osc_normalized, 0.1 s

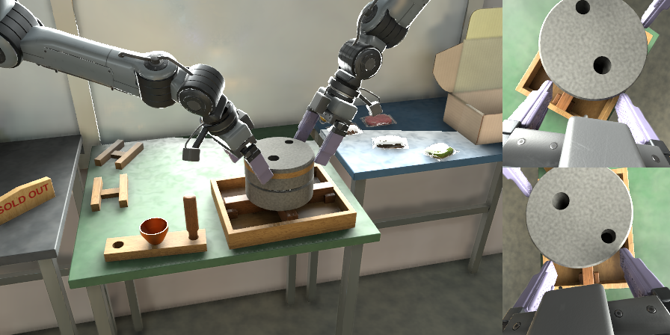R 113 -299 865, -4 47 -88, 100 9 0, 94. L 81 -155 864, 16 -44 -88, -94 -34 0, 94. Base. Camera -728 40 1346, 84 -20 -51, -25 -97 -2

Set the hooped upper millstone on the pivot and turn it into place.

[-0.019, -0.003, 0.002, 0.008, -0.006, -0.127, -1.00, 0.025, 0.005, 0.000, 0.005, -0.016, -0.139, -0.99, 0.000, 0.000, 0.000]
